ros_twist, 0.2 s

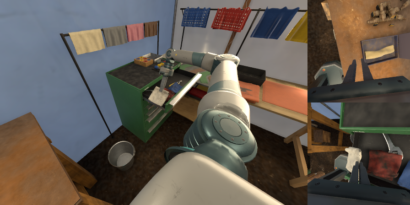R 471 -633 113, 0 41 -91, 0 -91 -41, 4. L 449 528 221, 21 0 -98, 98 0 21, 20. Base. Head -52 42. Camera 105 -66 592, 46 -58 -67, -79 -62 0

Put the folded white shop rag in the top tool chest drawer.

right_twist: {linear: {x: 0.001, y: -0.083, z: -0.046}, angular: {x: 0.30, y: -0.01, z: 0.01}}
right_gripper: {position: 0.005}
left_twist: {linear: {x: 0.000, y: 0.000, z: 0.000}, angular: {x: 0.00, y: 0.00, z: 0.00}}
left_gripper: {position: 0.020}
cmd_vel: {linear: {x: 0.000, y: 0.000}, angular: {z: 0.00}}
head: {pan: 0.00, tilt: 0.00}
